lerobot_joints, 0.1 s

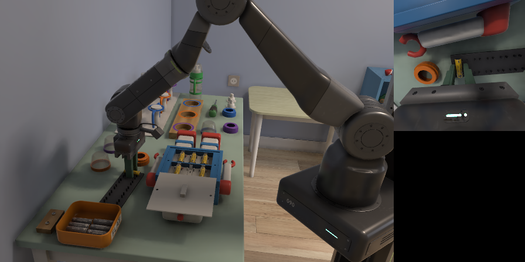R joints 40 60 72 0 48 6, 463 -427 19, 0 0 -100, 72 69 0, 20. Torso joints 430. Base. Camera 776 386 585, -49 -75 -45, -85 53 4
{"j1.pos": 40.2, "j2.pos": 59.7, "j3.pos": 72.0, "j4.pos": 0.1, "j5.pos": 48.2, "j6.pos": 5.8, "grip.pos": 18, "t1.pos": 429.7, "forward.pos": 0.0, "left.pos": 0.0, "turn_left.pos": 0.0}

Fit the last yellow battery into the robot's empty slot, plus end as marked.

{"j1.pos": 40.2, "j2.pos": 59.7, "j3.pos": 72.0, "j4.pos": 0.1, "j5.pos": 48.2, "j6.pos": 5.8, "grip.pos": 0, "t1.pos": 429.7, "forward.pos": -0.2, "left.pos": -0.1, "turn_left.pos": 0.0}
